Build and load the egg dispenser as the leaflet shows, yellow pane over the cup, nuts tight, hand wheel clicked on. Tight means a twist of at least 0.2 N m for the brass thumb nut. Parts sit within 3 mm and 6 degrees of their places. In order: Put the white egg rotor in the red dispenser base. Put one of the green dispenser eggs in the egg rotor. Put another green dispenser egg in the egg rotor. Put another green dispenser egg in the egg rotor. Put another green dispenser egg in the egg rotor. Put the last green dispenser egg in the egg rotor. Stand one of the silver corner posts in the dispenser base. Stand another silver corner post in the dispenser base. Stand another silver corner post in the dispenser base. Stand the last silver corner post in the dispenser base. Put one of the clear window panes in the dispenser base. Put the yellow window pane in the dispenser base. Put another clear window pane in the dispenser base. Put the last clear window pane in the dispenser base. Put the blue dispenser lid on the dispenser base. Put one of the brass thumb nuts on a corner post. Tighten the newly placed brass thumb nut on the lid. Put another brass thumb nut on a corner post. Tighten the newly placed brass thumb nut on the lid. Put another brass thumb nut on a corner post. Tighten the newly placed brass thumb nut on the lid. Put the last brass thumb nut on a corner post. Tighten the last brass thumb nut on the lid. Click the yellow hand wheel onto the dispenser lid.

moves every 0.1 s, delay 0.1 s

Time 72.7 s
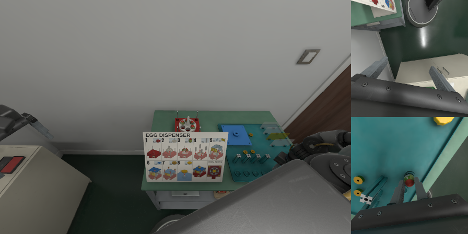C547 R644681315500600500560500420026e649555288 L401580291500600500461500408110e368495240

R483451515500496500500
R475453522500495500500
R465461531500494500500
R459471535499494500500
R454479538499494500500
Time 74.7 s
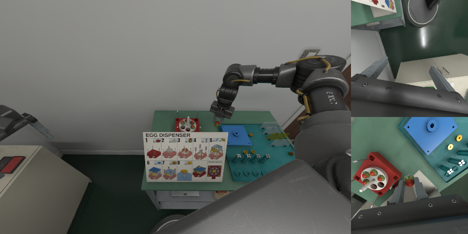C547 R560639371500600500585500447026e607548340 L401580291500600500461500408110e369495240

R440494521501494501500
R441497519501494500500
R440495518501494500500e441494514
R442498516500494500500e438491510
R451510514500495501500
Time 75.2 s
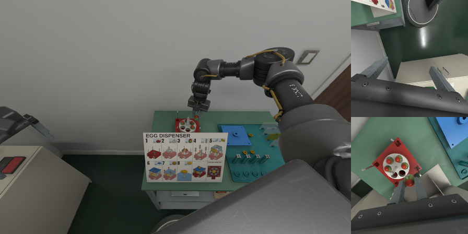C547 R534639380500600500589500454026e578547350 L401581291500600500461500408110e368496240

R462527510500495500500
R479542506
R492548503
R501540501501500501500
R502526499
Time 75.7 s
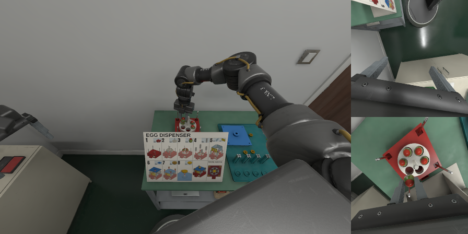C547 R515651386501600499592499461026e558554352 L401580291500600500461500408110e369495240

R502512499
hold
hold
hold
hold
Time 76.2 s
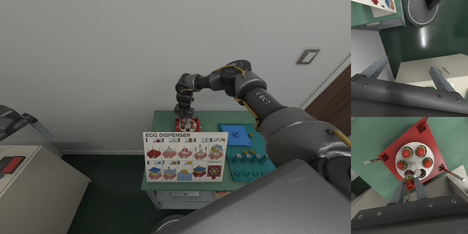C547 R515658386500600500592500462026e557559352 L401580291500600500461500408110e369495240

hold
hold
hold
hold
R500505500
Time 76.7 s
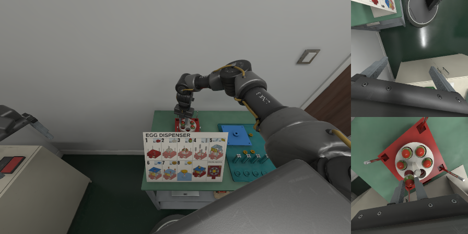C547 R515658386500600500592500462026e557559352 L401580291500600500461500408110e369495240

R500511500
R500518500
R500520500
R500518500
R500514500
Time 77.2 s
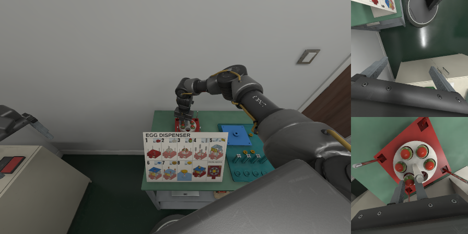C547 R515665386500600500592500461026e555563351 L401580291500600500461500408110e369495240

R500509500
R500506500500500500510
R500503500500500500508
hold
hold
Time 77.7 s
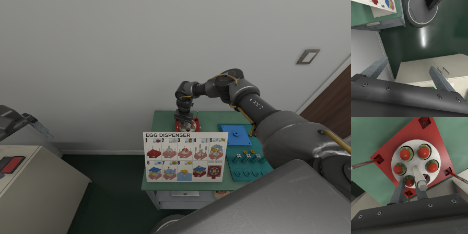C547 R515668386500600500592500462034e554566351 L401580291500600500461500408110e369495240

hold
hold
R500494500
R500486500
R500471500
R501458499
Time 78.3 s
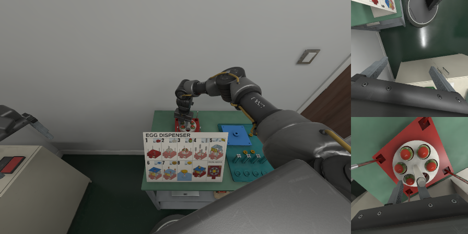C547 R515666386500600500592500462034e555565351 L401580291500600500461500408110e369495240

R502447499
R507446498
R523458494500498500500
R541474490499495500500
R554489485499493500500
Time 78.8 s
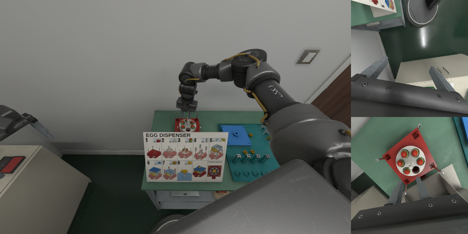C547 R521643384500600501593500463034e565550352 L401580291500600500461500408110e369495240

R557496483499493500500
R558500479500493500500
R556500477500493500500e555493483
R554501473500493499500e554495480
R552500471499494499500e550497478
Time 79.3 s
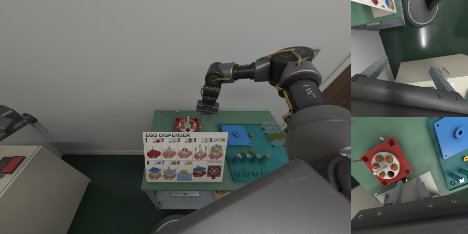C547 R548641374500600501597501475034e592546346 L401580291500600500461500408110e368495240

R551500468499494500500
R549500466499493500500
R548501463500493500500
R545501461500493500500
R544500458500494500500
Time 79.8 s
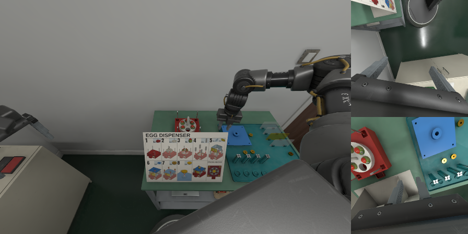C547 R570641360500600500599500485034e617546333 L401580291500600500461500408110e368496240

R541500456499493500500
R539502455499493500500
R535508456500494500500
R526525467500496499500
R514542481500497499500
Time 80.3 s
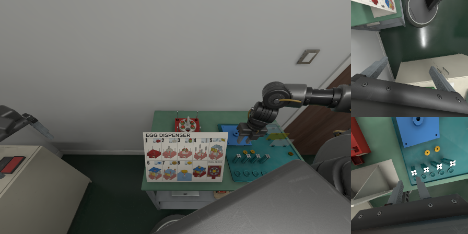C547 R591644337499600501600501496034e638551311 L401580291500600500461500408110e368496240

R505551493
R501548498
R500536501
R500524500
R500510499
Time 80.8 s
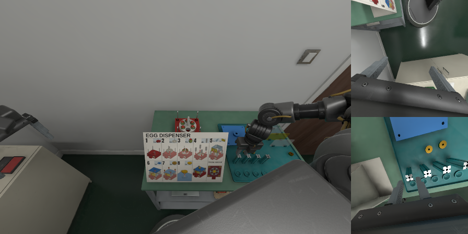C547 R593664333501600500600499498034e637557312 L401580291500600500461500408110e369496240

R500503499
hold
hold
hold
hold
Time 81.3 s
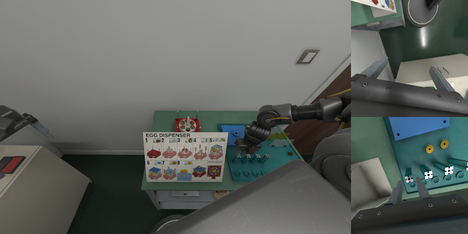C547 R593666333500600500600500498034e636558313 L401580291500600500461500408110e368496240

R500506500
R499513500
R499523500
R499528501
R500525500e492514507
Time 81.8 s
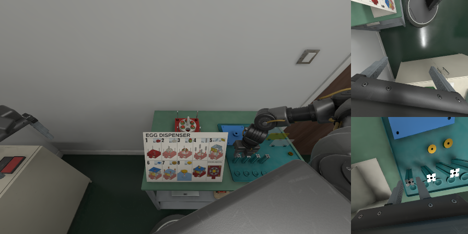C547 R593673334500600500600500498034e634560316 L401580291500600500461500408110e368496240

R500518500e497512502
hold
hold
R500500500
R500500500500500500466
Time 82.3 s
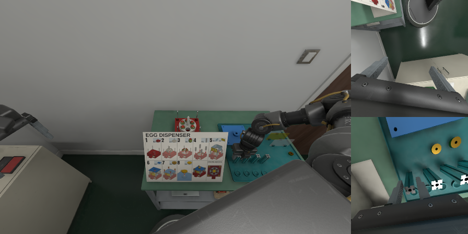C547 R593678334500600500600500498034e632564317 L401580291500600500461500408110e368495240

hold
hold
R500500499
hold
hold
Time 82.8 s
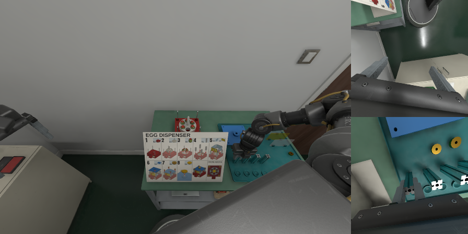C547 R593678334500600500600500498020e632564317 L401580291500600500461500408110e369495240

hold
hold
R500494500
R500486500
R500471500
R499459500
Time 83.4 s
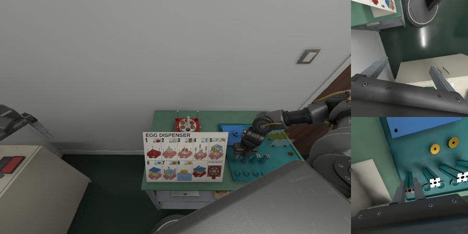C547 R593676333500600500600500498020e633563316 L401580291500600500461500408110e369495240

R500448500
R499443500
R498443504499500500500
R495447510
R487460526
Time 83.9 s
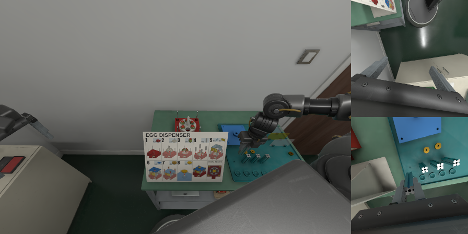C547 R592649335500600501600500498020e640555308 L401580291500600500461500408110e369495240

R478476540e477490533
R469486549e467490543
R464490549e462491543
R460490544e459489541
R457489538e456484539
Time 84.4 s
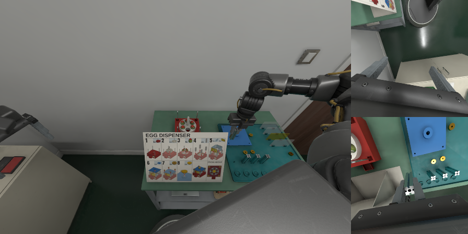C547 R582640352500600499600500498020e629551322 L401580291500600500461500408110e368496240

R453488533e452480537
R450489529e449482534
R446489524e451485529
R446490519
R449495514
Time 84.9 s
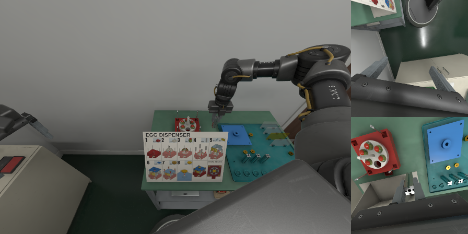C547 R559634368500600500600500498020e606542340 L401580291500600500461500408110e369495240

R456502509
R471508504
R488512501
R498509500
hold
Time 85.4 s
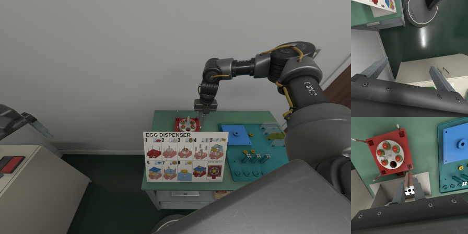C547 R541636373500600500600500498020e591543347 L401580291500600500461500408110e369495240

hold
hold
hold
hold
hold
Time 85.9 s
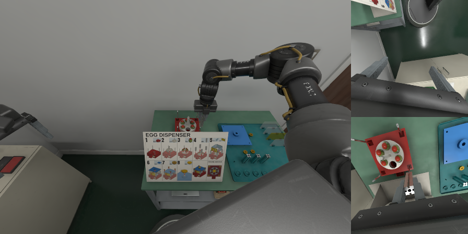C547 R541637373500600500600500498020e590544347 L401580291500600500461500408110e369495240

hold
R500502501
R500505501
R499507501
R499507500
R500507499
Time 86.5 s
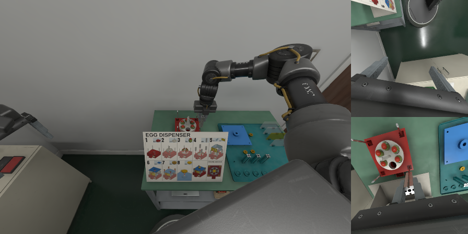C547 R541638373500600500600500498020e590545347 L401580291500600500461500408110e369495240

R501506499
hold
R500501500
hold
hold
hold
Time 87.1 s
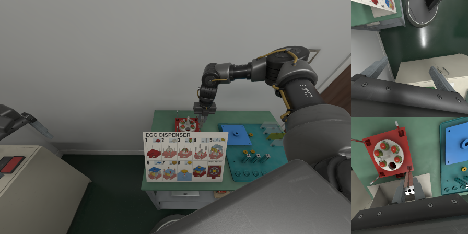C547 R541641373500600500600500498020e589546347 L401580291500600500461500408110e369495240

R500504500
R500511500
R500523500
R500532500
R501538499
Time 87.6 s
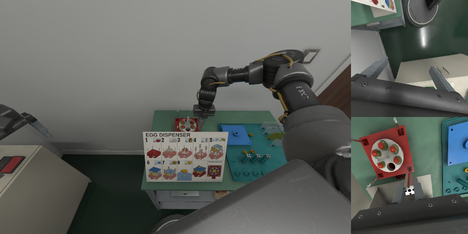C547 R541647373500600500600500498020e589549348 L401580291500600500461500408110e369495240

R500538500
R500531500e493517501
R500522499e494511501
R500514499
R500509499
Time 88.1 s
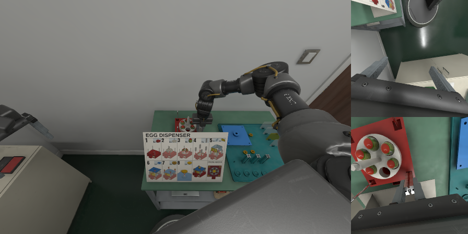C547 R541662373500600500600500498020e585558348 L401580291500600500461500408110e369495240

R500504500
hold
hold
hold
R501502500501500499500
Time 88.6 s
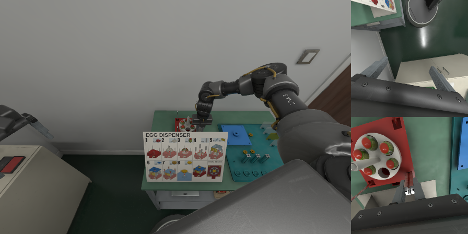C547 R541663373500600500600500498020e585559349 L401580291500600500461500408110e369495240

R501501500502500498500
R500501500501500501500
R499501500500500503500
R500501499498500502500
R500500498497500499500
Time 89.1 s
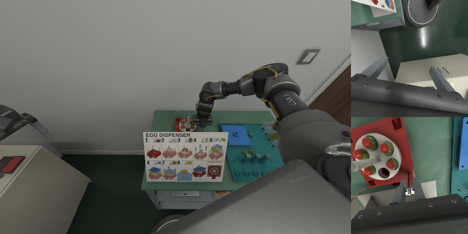C547 R541663373499600501600501498020e586560348 L401580291500600500461500408110e369495240

R500499499
R500499499500500499500
R500500499501500500500
hold
R500501500
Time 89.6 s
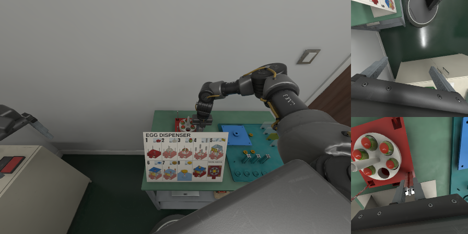C547 R541663373500600500600500498020e585560348 L401580291500600500461500408110e369495240

hold
hold
hold
hold
R501502500
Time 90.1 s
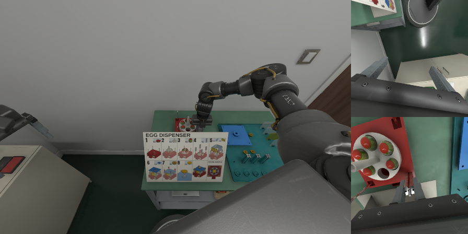C547 R541664373500600500600500498020e585560348 L401580291500600500461500408110e369495240

R501504500500500500510
R500504500
hold
hold
hold
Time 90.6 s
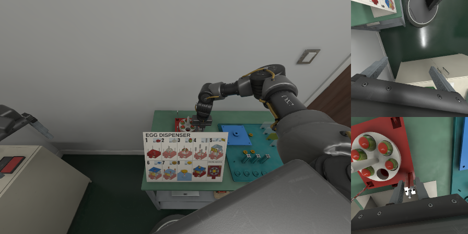C547 R541665373500600500600500498030e585561348 L401580291500600500461500408110e369495240

hold
R500494499
R500486500
R500471500
R502459499
R509452494
